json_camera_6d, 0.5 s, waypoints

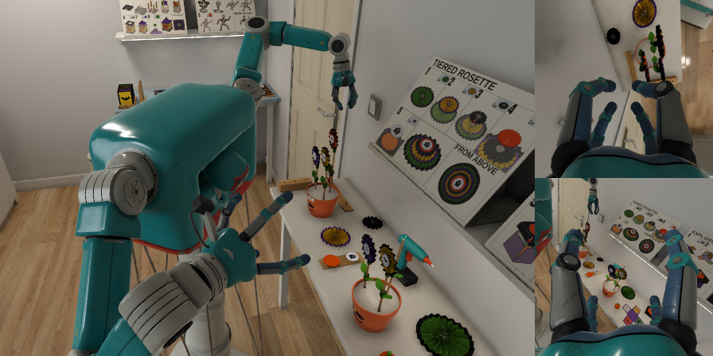R 2 79 590, 60 -35 72, 72 62 -30, 126, tips 0 -73 123, 72 0 123, 0 72 123, -72 0 123. L 283 -266 1363, 18 87 45, -74 43 -53, 34, tips 0 24 123, 24 0 123, 0 -24 123, -24 0 123. Base. Camera 953, 1 -85 -52
{"right": {"position": [0.002, 0.079, 0.590], "rotation": [0.342, -0.699, -0.628, 0.725, 0.622, -0.297], "gripper": 0.126, "thumb": [0.000, -0.073, 0.123], "index": [0.072, 0.000, 0.123], "middle": [0.000, 0.072, 0.123], "ring": [-0.072, 0.000, 0.123]}, "left": {"position": [0.283, -0.266, 1.363], "rotation": [0.652, 0.236, -0.721, -0.736, 0.427, -0.525], "gripper": 0.034, "thumb": [0.000, 0.024, 0.123], "index": [0.024, 0.000, 0.123], "middle": [0.000, -0.024, 0.123], "ring": [-0.024, 0.000, 0.123]}, "base": [0.000, 0.000, 0.000]}

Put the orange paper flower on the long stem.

{"right": {"position": [0.003, 0.079, 0.589], "rotation": [0.342, -0.699, -0.628, 0.725, 0.621, -0.297], "gripper": 0.126, "thumb": [0.000, -0.073, 0.123], "index": [0.072, 0.000, 0.123], "middle": [0.000, 0.072, 0.123], "ring": [-0.072, 0.000, 0.123]}, "left": {"position": [0.287, -0.223, 1.548], "rotation": [0.755, 0.324, -0.570, -0.655, 0.394, -0.645], "gripper": 0.034, "thumb": [0.000, 0.024, 0.123], "index": [0.023, 0.000, 0.123], "middle": [0.000, -0.024, 0.123], "ring": [-0.024, 0.000, 0.123]}, "base": [0.000, 0.000, 0.000]}
